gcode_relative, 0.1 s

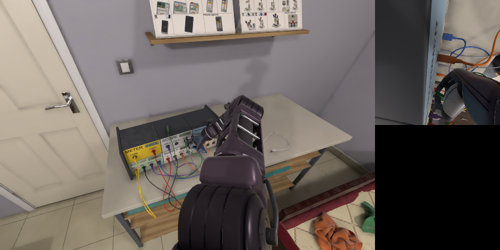R 318 -584 937, 95 28 -14, -18 11 -98, 0, tips 10 31 91, 16 46 93, 5 38 52, -8 36 47, -19 35 43. Base. Head -66 39. Camera 85 -84 1503, 31 -71 -63, -92 -40 0

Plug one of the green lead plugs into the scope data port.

G91 G1 X-4.1 Y3.4 Z1.2
